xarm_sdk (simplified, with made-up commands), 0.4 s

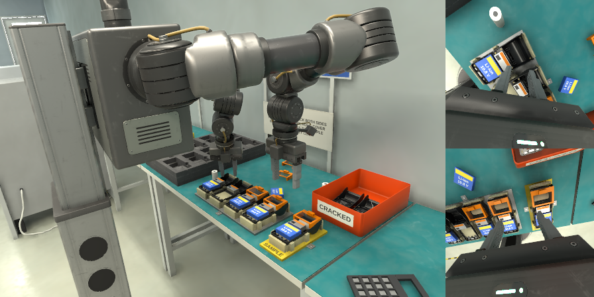R 411 -151 148, 0 0 -100, 11 -99 0, 69. L 376 125 82, 14 20 -97, 82 -58 0, 35. Base. Camera -121 -793 553, 44 83 -34, 87 -49 -8
right.set_servo_cartesian([410.6, -151.0, 147.9, -179.8, 0.1, 6.2])
right.set_gripper_position(533)
left.set_servo_cartesian([375.9, 124.7, 82.4, 179.9, -14.1, 54.8])
left.set_gripper_position(267)
base.move(0.0, 0.0, 0.0)

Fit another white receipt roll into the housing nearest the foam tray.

right.set_servo_cartesian([410.1, -151.5, 146.6, -179.8, 0.0, 6.1])
left.set_servo_cartesian([381.4, 160.0, 81.2, 180.1, -23.9, 87.6])
